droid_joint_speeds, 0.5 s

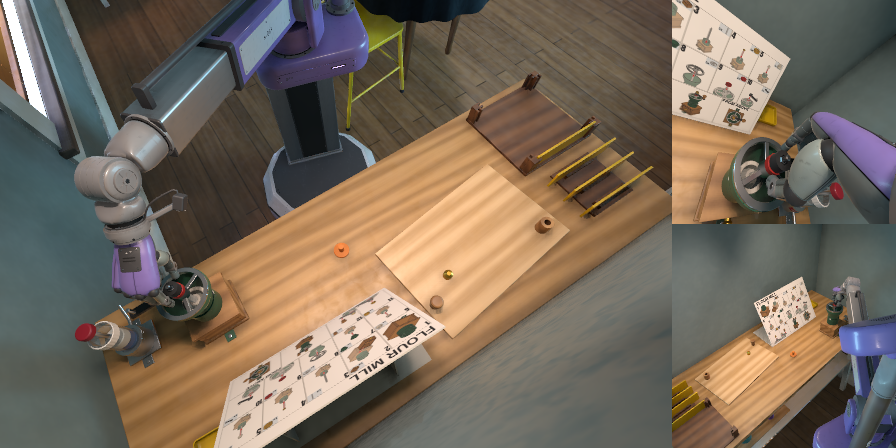R joints 31 101 201 12 -64 -23, 740 -359 237, 2 -4 -100, 98 -19 3, 19, tips 15 20 122, 15 75 123, 7 35 82, -8 30 75, -18 30 67. Torso joints 642. Base. Camera 980 -52 843, -42 4 -91, 25 97 -8

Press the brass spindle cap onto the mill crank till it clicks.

[0.00, 0.06, 0.010, -0.01, -0.06, 0.02, 0.79, 0.000, 0.000, 0.000, 0.000, 0.000, 0.000, 0.000, 0.002, 0.007, -0.001, 0.001, 0.003, -0.001, 0.003, 0.005, 0.000, 0.000, 0.000, 0.000]
